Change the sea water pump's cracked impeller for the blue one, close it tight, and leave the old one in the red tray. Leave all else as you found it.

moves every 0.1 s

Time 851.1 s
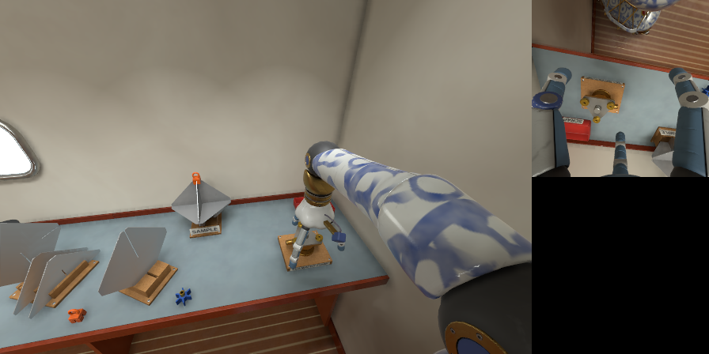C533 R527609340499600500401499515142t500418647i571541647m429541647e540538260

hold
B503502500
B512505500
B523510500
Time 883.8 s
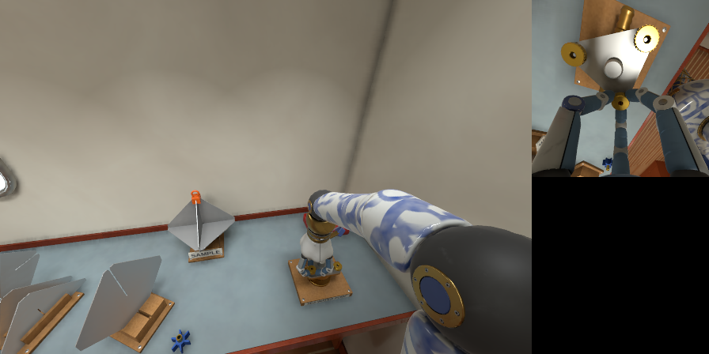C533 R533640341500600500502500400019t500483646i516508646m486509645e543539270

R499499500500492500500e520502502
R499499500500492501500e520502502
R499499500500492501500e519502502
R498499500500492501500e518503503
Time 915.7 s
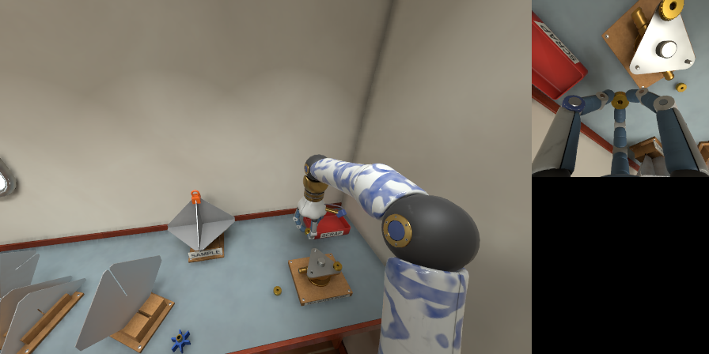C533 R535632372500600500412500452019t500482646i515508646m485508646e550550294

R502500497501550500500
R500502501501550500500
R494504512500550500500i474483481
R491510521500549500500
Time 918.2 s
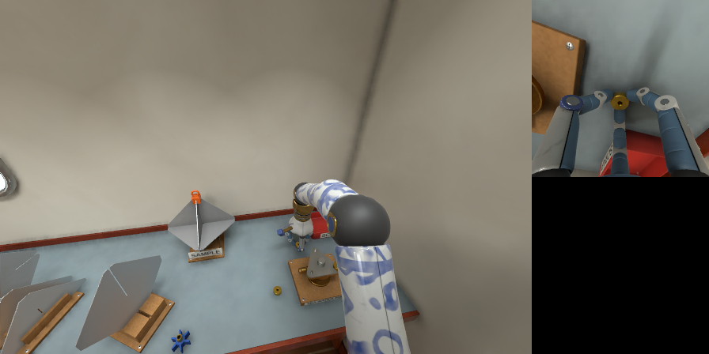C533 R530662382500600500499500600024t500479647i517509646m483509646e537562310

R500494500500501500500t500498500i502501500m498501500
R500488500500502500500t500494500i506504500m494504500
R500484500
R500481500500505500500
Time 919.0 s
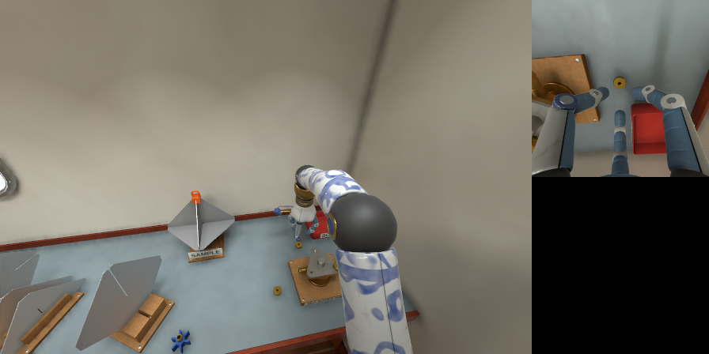C533 R531644382500600501548499588038t500473647i523513646m476513646e535557305

R503466495500550500500
R507470490500551500500
R511474484500551500500
R514481478500551500500
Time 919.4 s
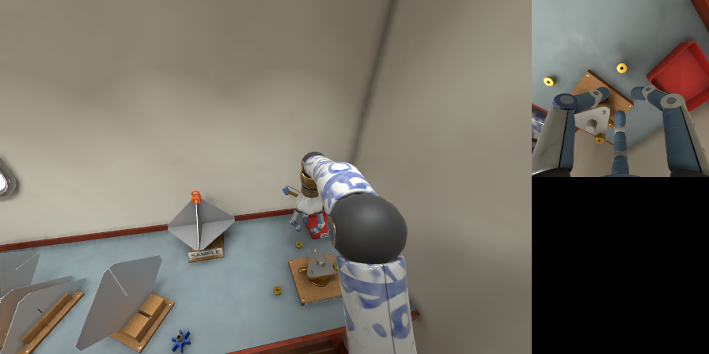C533 R534631376500600500596500529038t500473647i523513646m476513646e533552298

R516489473500551500500
R517494471500551500500
R518497470500551500500
R519499471500550500500
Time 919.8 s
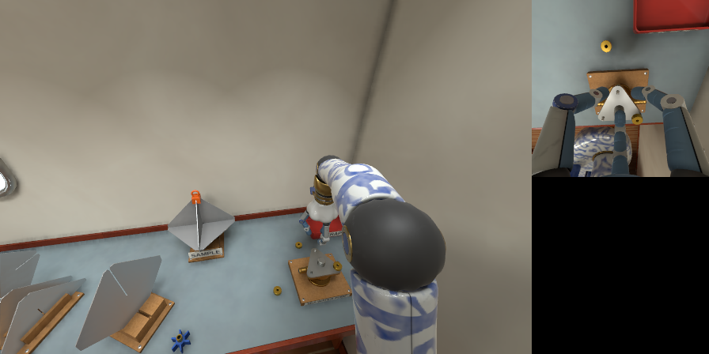C533 R542629364499600501589501454038t500473647i523513646m476513646e533546287

R518500470500551500500
R518500470500551499500
R518501471500551499500
R517503473500549500500
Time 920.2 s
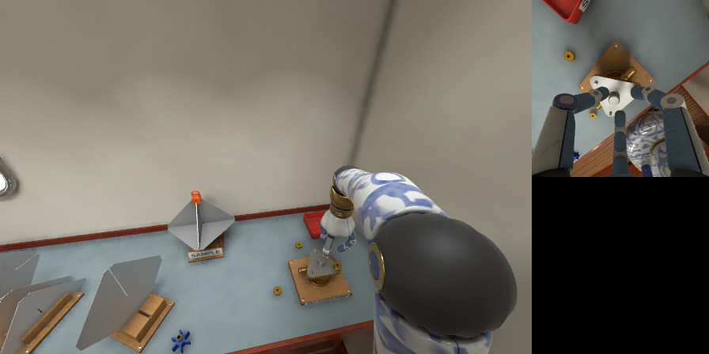C533 R549630352500600501540501408038t500473647i523513646m476513646e535541276

R515506476499545500500
R510509483499537500500
R505510492499525500500e485502502
R501508498500516500500e472505508
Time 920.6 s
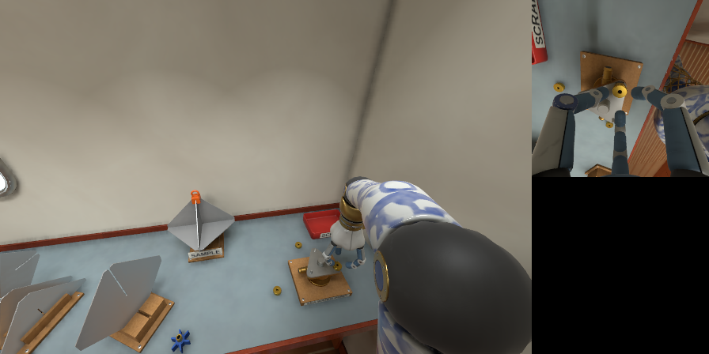C533 R553634345499600500483500401038t500473647i523513646m476513646e534540272

R499507500500512499500e470506509
R501504500500508499500e481505507
Re493502503
hold
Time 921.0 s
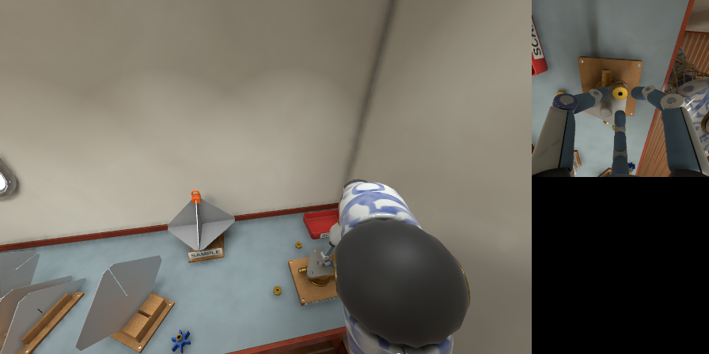C533 R554635345500600500474500403038t500473647i523513646m476513646e526542275

R500500500500500500500
Rt500502500i499500501m501500501
R501505500t500505500i496498501m504499501e495502504
R501511500t500505500i496498500m504498500e488505508
R500512500t500505500i495497500m505497500e487506509
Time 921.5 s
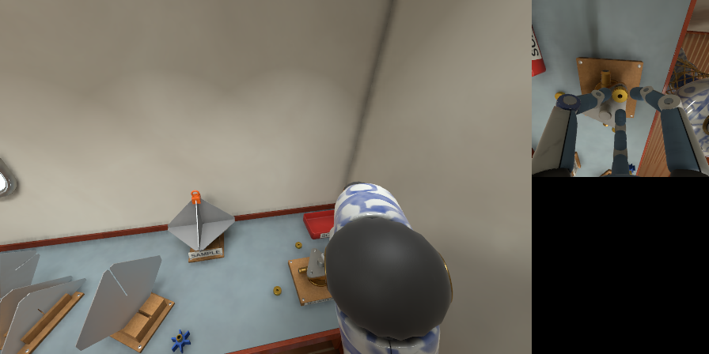C533 R554638345500600500474500404032t500477647i521512647m479512647e524543277

R500510500t500505500i495497500m505497500e491505507
R501507500t500505500i495497500m505497500e493504505
R501504500t500501500i495497500m505497500e493503504
R500502500t500503499i495498498m504498498
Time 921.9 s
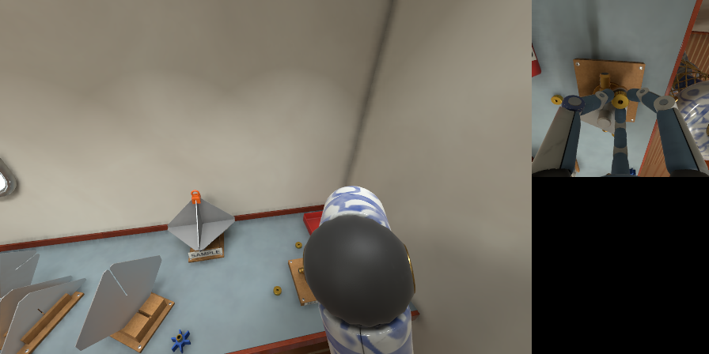C533 R554641345500600500474500404023t500481647i517510647m483510647e520545279

Rt500512494i485491491m515491491
R500501500t500521489i475486483m524486483
Rt500524487i471484479m528483480
Rt500523487m527484481
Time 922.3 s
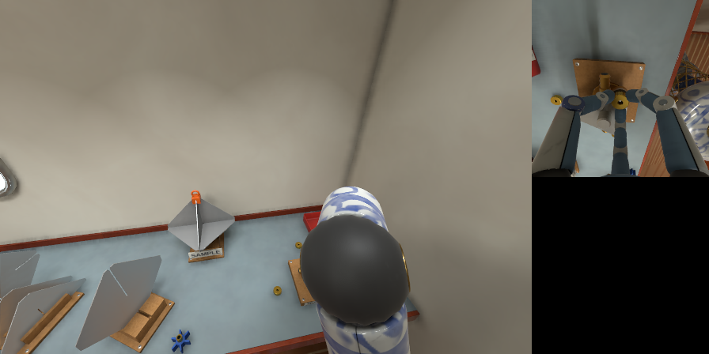C533 R554641345500600500474500403019t500482646i515508646m485509646e520545279

R500500500500499500500
R500500500500482500500
R500500500499460500500t500522488
R499500500499449500500i474482481m528486481
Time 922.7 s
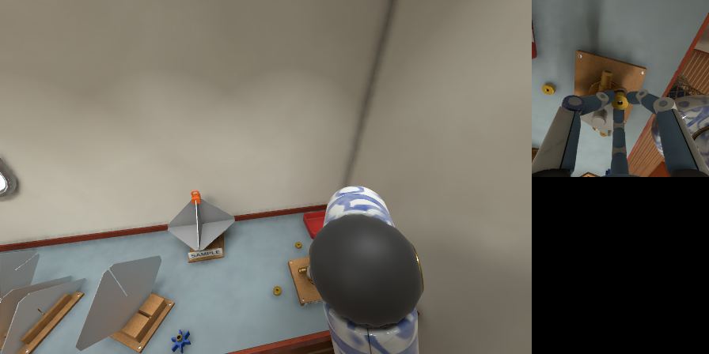C533 R554641345500600500503500400019t500483646i512511646m483506646e523544279

R499500500500446500500i477480482m530489481
R499500500500446501500
R499500500499446500500
R499500500499446500500
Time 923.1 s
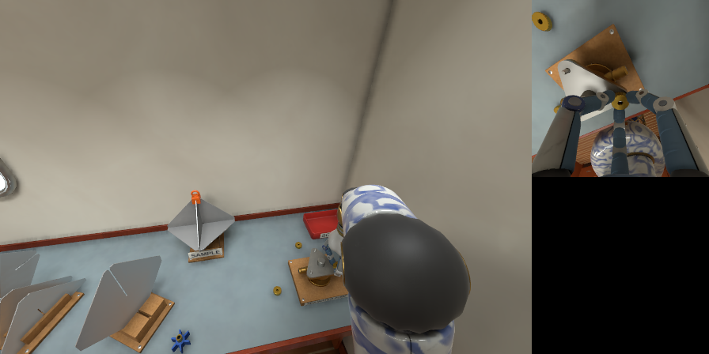C533 R554641345500600500575500433019t500483646i514510646m484507646e529542277

R499500500499446500500
R500500500500446500500i475480480m529487481
R500500500500446501500
R500500500499446501500
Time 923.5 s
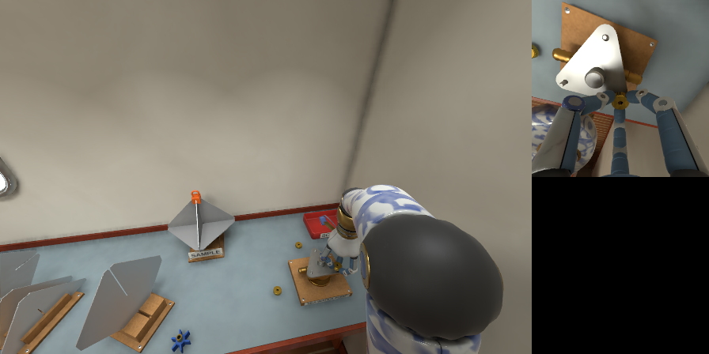C533 R554641345500600501600500510019t500483646i514509646m484508646e533541276

R500500500499447500500
R500500500499447500500
R500500500499446500500
R500500500499446500500
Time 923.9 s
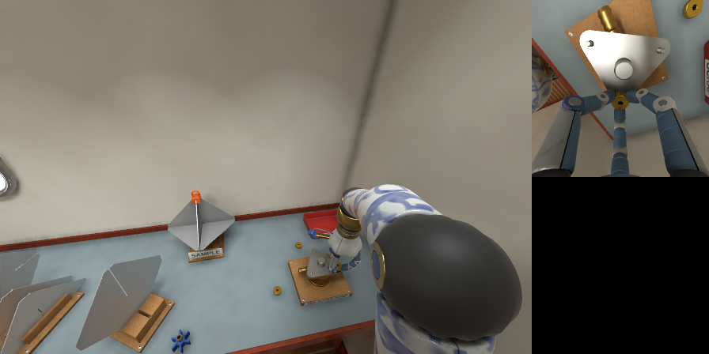C533 R554641345500600500561500579019t500483646i514509646m484508646e536541275

R500500500500446500500
R500500500500446500500m530488481
R500500500499447500500
R500500501499447500500
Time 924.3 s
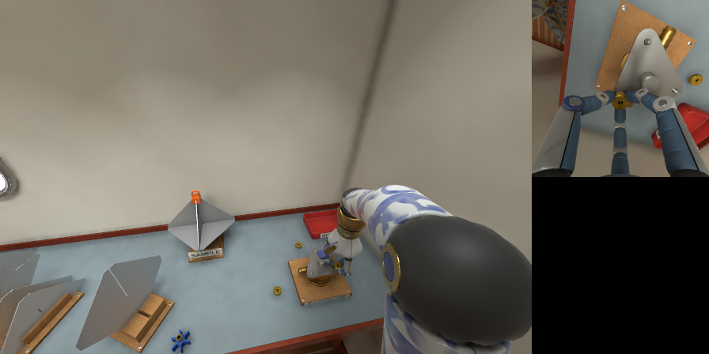C533 R554641345500600500495500600019t500483646i515509646m484509646e538541275

R499500501499446500500
R499500500499446500500
R499500500500446500500
R499500500500446500500e499500500
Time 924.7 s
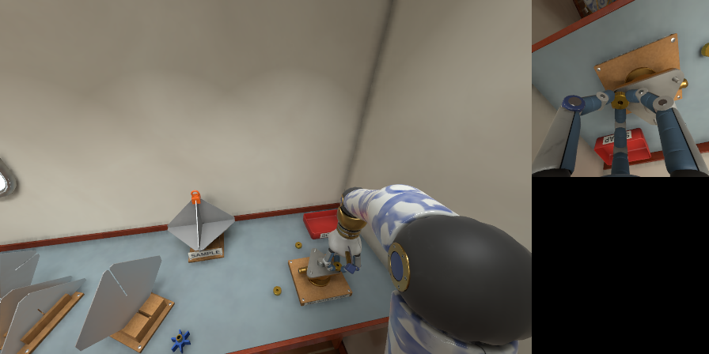C533 R554641345500600500417500556019t500483646i515508646m485509646e540540274

R499500500499446500500
R499500500499446500500
R499500500500446500500m527487482
R499500500500446500500
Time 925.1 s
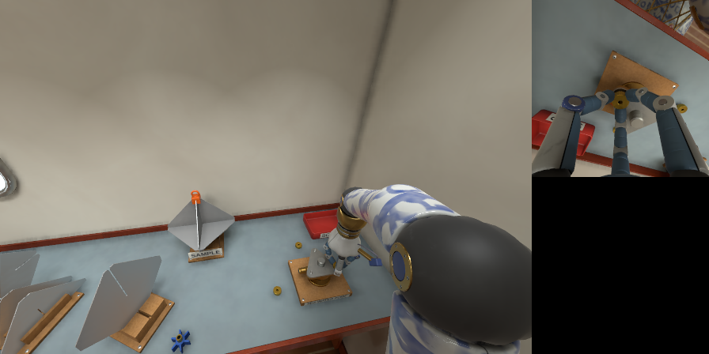C533 R554641345500600500402500478019t500482646i516508646m486509646e540541275

R499501500500446500500
R500501500500446500500
R500500500499447500500
R499500500499460500500
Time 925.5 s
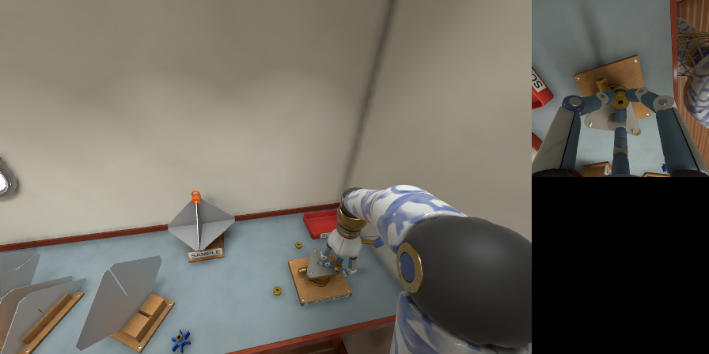C533 R554641345500600500441500419019t500482646i516508646m486509646e542540274

R499501500500477500500
R500501500500486500500e505500499
R500501500500489501500e514501499
R499502500500489501500e522501498
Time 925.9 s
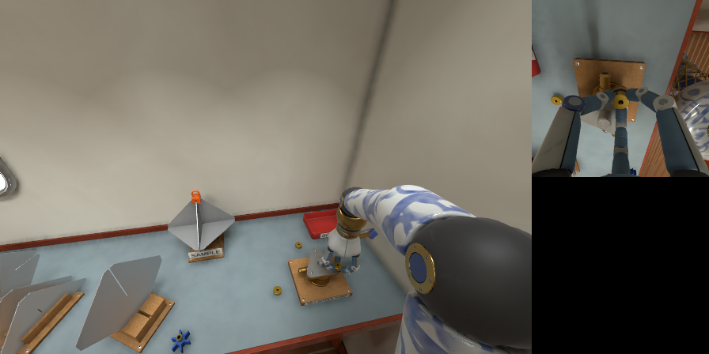C533 R554641345500600500475500403019t500483646i517507646m486509645e545540274

R499501500500489500500i472484480m525485483e526502498
R499501500500489500500e527503498
R499501501500488501500e528504499
R499501501500488501500e528505499
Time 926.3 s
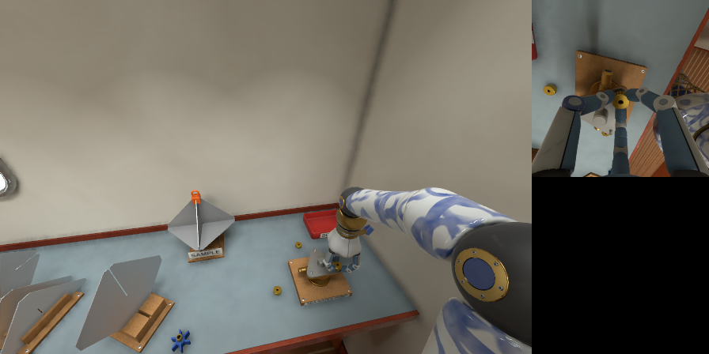C533 R554641345501600500493500400019t500483646i517508646m486509646e556541273

R499501501500492501500
Re509502500
hold
hold
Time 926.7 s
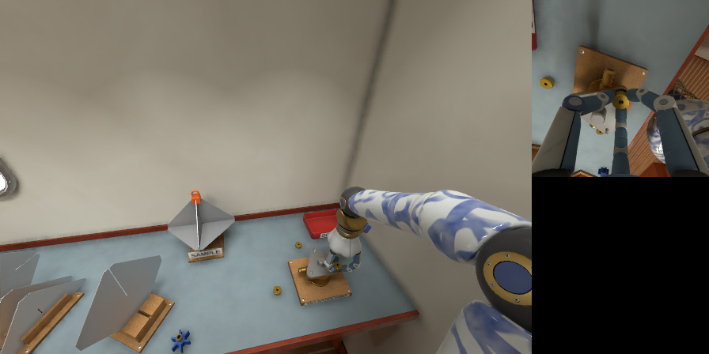C533 R554641345500600500500500400019t500483646i517508646m486509646e561542273

R499500501t500520489i474484482m523486485
R499498501500502500500t500509496i487492494m511493495
R499496501501508500500t500499500i500500501m501500500
R499493501501517500500t500499500i501500500m499500500
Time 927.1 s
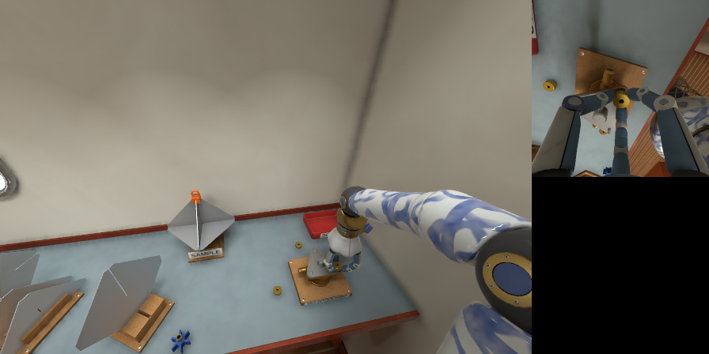C533 R554640345500600500495500400022t500482646i518509648m485510647e560542272

R499494500500533500500t500498500i500500499m499500499
R500497500500546500500t500498500i500501498m498500499
R500500500500551500500t500496500i502502499m496502500
R500500500500551500500t500496500i503503500m495502500
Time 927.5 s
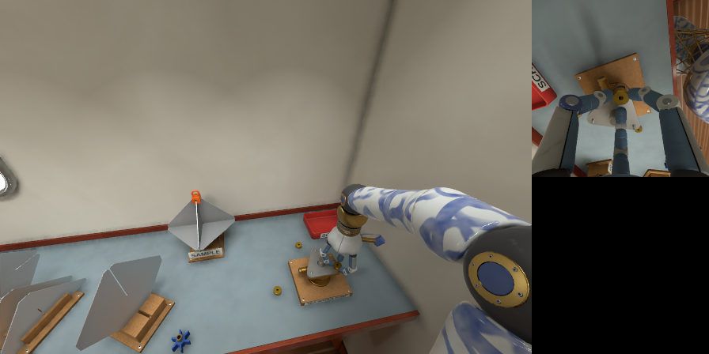C533 R554639345500600500431500428027t500479646i520510646m483511646e556541272

R500500500501551500500t500496500
R500500500501551500500m497501500
R500500499500552500500m498501501
R500500500500552500500
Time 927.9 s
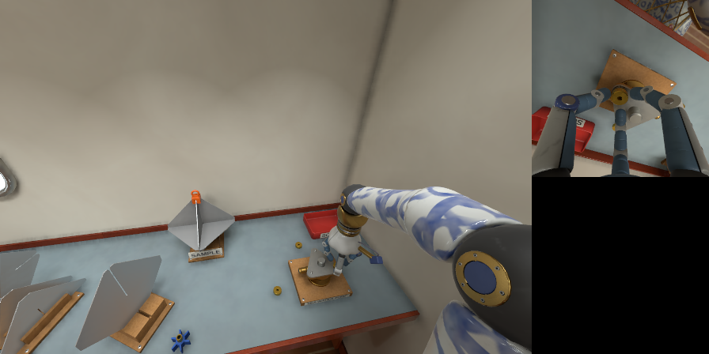C533 R554639345500600500400500498033t500475646i522512647m479513646e553541272

R500500500500551500500
R500500500500551500500
R500500500500552500500
R500500500501551500500
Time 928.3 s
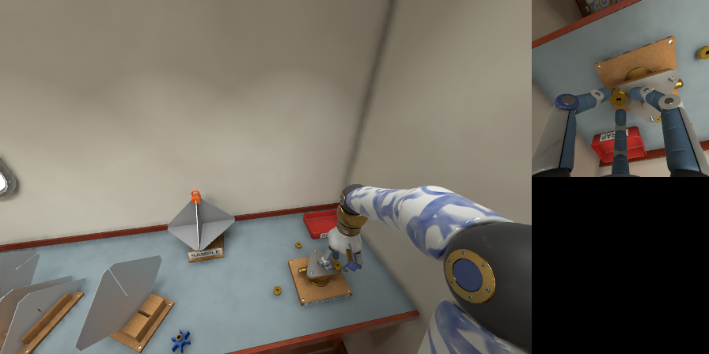C533 R554639345500600500427500569034t500475646i522512647m479513647e552541272

R501499500501551500500
R500499500500552500500
R500500500500552500500
R500500500501551500500
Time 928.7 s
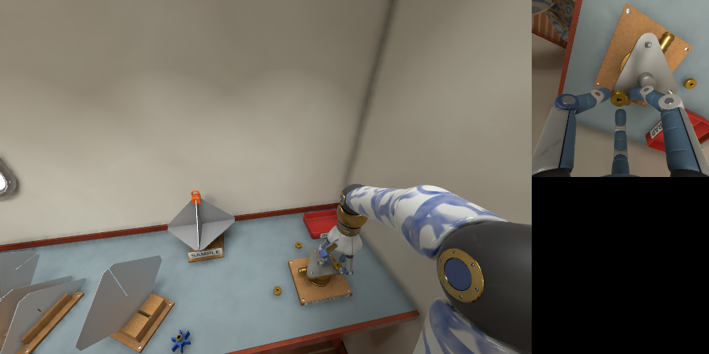C533 R554639345500600500497500600034t500475646i522512647m479513647e550540272

R501500500501551500500
R500500500500552500500
R500500500500552500500
R500500500501551500500
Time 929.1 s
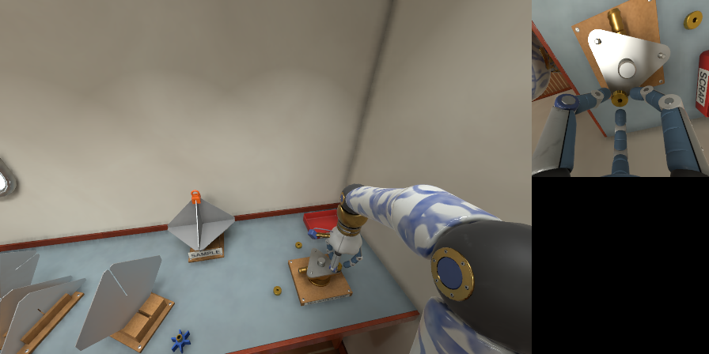C533 R554639345500600500569500573034t500475646i522512647m479513647e549540273

R500500500501551500500
R500500500500551500500
R500500500500551500500e501500499
R500500499501551500500
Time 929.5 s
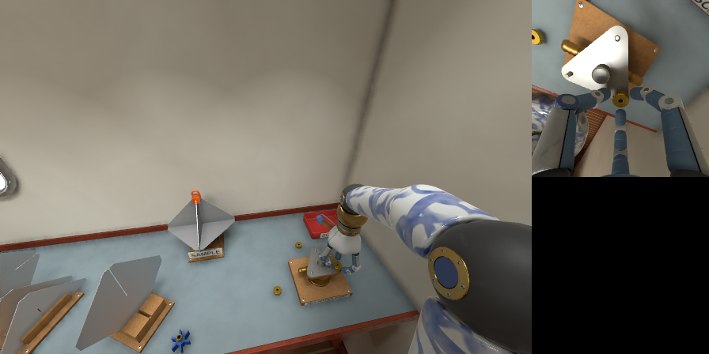C533 R554639345500600500600500504034t500475646i522512647m479513647e548540273

R500499499501552500500
R500499500501552500500
R500500501500551500500
R500500500500551500500
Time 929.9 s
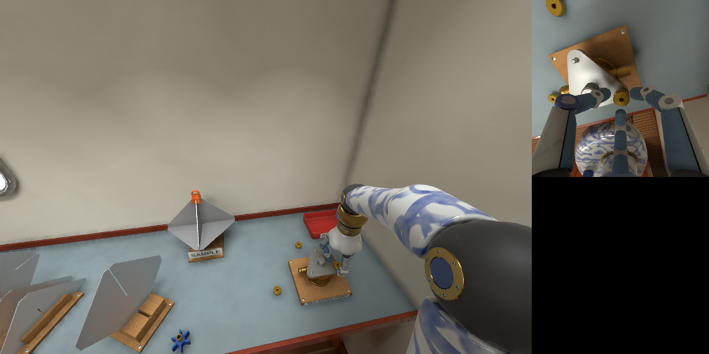C533 R554639345500600500573500432034t500475646i522512647m479513647e547540273

R500500500500551500500
R500500500501549500500
R500500500501534500500
R500499500500519500500
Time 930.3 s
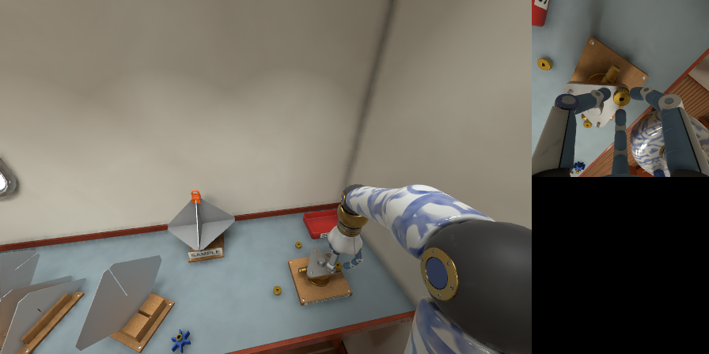C533 R554639345500600500525500403034t500475646i522512647m479513647e546540273

R500499500500512500500
R500500500500511500500
R500500499500511500500
R500500500500511500500e495500501
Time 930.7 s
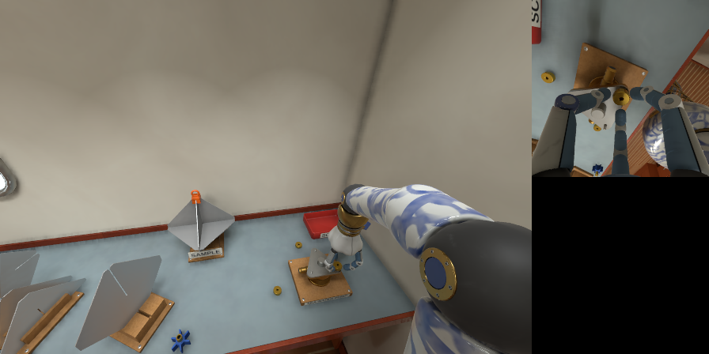C533 R554639345500600500504500400034t500475646i522512647m479513647e546540273

R500501500500510500500
R500501500499510500500
R501500499500511500500e472501505
R500500500500513499500e464503506
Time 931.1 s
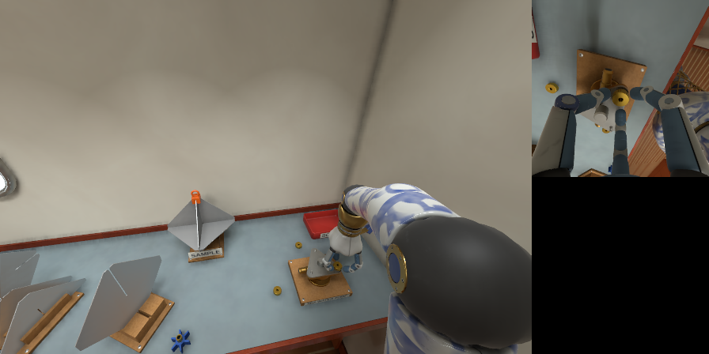C533 R554639345499600500491500400034t500475646i522512647m479513647e539540274

R501500500500516499500e461506508
R501499500500513499500e470506506
R501499500501506499500
hold
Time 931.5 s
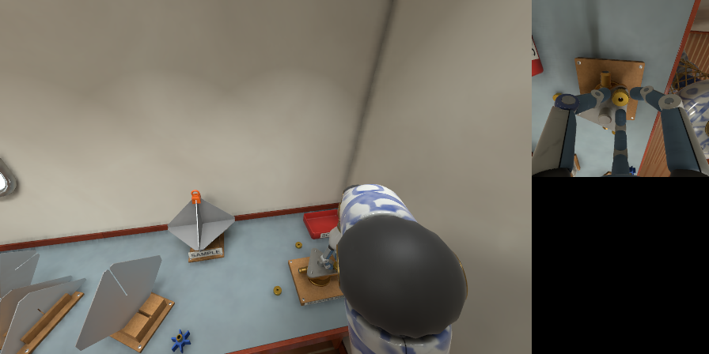C533 R554639345500600500474500404034t500475646i522512647m479513647e527542276

hold
Ri499500500m501499500
R500503500t500504501i495498500m505497500
R501506500e493503506
Rt500505500i495497500m505497500
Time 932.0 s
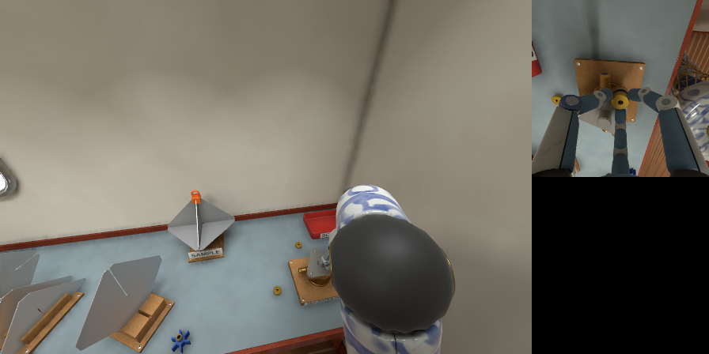C533 R554641345500600500474500404026t500479647i518510647m482511647e526543277

R500501500t500506500i495497500m505497500
Rt500506500i499499500m500499500
Rt500504498i494497497m506496497
Rt500512493i483490490m518490490
R500500500500496500500t500520488i474485482m527485482
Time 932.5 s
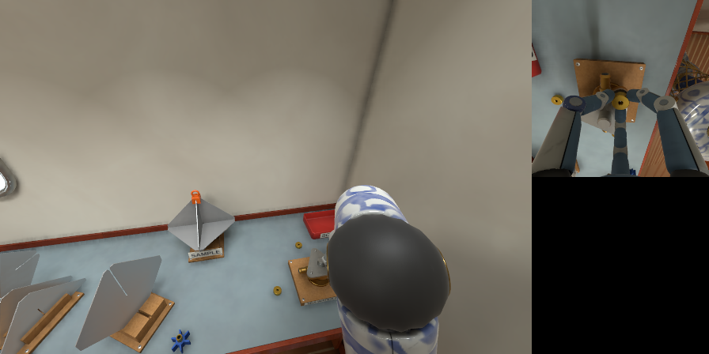C533 R554641345500600500474500404022t500482647i516510647m483510647e525543277

R500500500499477500500t500516492i479488487m522488487e502500501
R500499500499457500500
R500499500500448500500t500516491i478487486m522487486
R500500500500447500500t500518490i475486484m525486484
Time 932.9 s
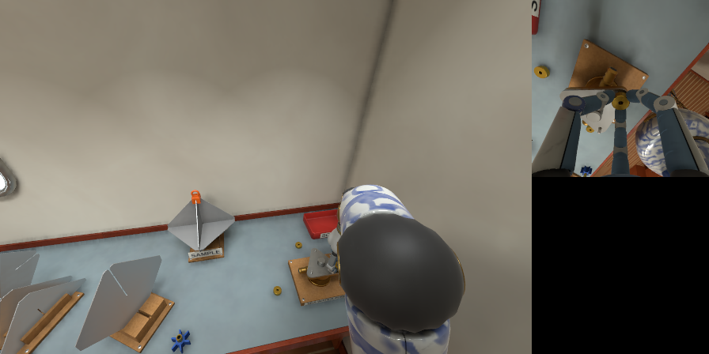C533 R554641345500600500527500404020t500483646i515509646m485509646e528542277

R500499500499446500500t500521489i473484482m527484481
R500499500499446500500t500522488i472484480m529484480
R500499500500446500500
R500499500500446500500t500521488
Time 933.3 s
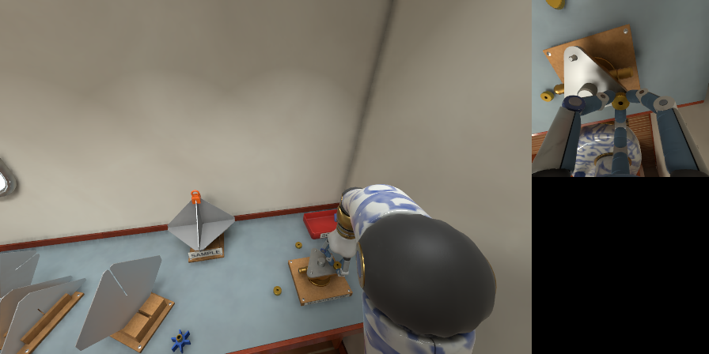C533 R554641345500600500584500445019t500483646i515509646m485509646e533541276

R500500500499447501500
R500500501499447500500
R500499501500446500500
R500499500500446500500
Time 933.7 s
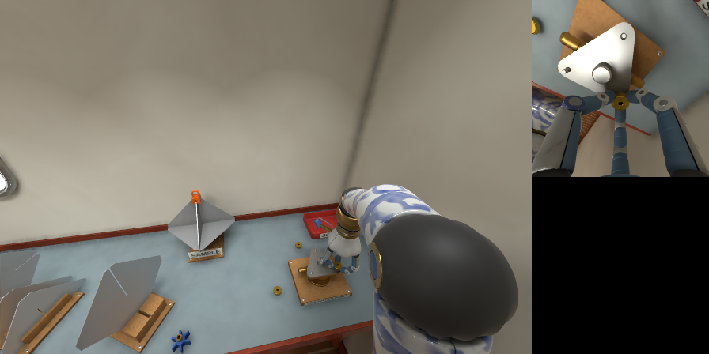C533 R554641345500600500594500533019t500483646i515509646m484509646e536541275

R500500501499446500500
R500500501499446500500
R500499501499446500500
R500499501499446500500
